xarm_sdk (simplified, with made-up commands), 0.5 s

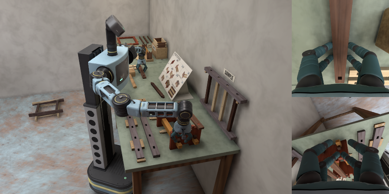R 582 -322 195, -6 21 -98, -96 -29 0, 35, tips 18 -25 131, 19 25 131, -19 8 131, -19 -8 131. L -24 744 15, 0 1 -100, -86 -51 0, 33, tips 19 24 131, 19 -25 131, -19 -25 131, -19 25 131. Base. Camera 702 -1229 1010, -28 80 -53, 95 33 0
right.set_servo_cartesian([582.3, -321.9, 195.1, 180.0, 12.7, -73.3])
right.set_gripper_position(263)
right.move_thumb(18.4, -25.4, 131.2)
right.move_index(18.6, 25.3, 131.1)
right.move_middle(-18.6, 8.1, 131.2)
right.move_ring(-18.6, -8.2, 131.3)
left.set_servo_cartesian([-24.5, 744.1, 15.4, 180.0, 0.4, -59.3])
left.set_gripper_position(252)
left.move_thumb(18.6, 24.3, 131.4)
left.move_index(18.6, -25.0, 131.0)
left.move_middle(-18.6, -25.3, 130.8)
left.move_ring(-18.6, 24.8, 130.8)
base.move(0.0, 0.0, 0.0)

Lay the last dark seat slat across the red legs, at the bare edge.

right.set_servo_cartesian([582.4, -321.9, 195.0, 180.0, 12.8, -73.3])
right.set_gripper_position(261)
right.move_index(18.6, 25.7, 131.0)
right.move_middle(-18.6, 8.7, 131.0)
right.move_ring(-18.6, -7.7, 131.9)
left.set_servo_cartesian([-24.2, 743.4, 33.8, 180.0, 0.4, -59.3])
left.set_gripper_position(109)
left.move_thumb(18.6, -6.3, 116.0)
left.move_index(18.6, 18.9, 104.7)
left.move_middle(-18.6, 18.8, 105.5)
left.move_ring(-18.6, -18.4, 105.4)
base.move(0.0, 0.1, 0.0)
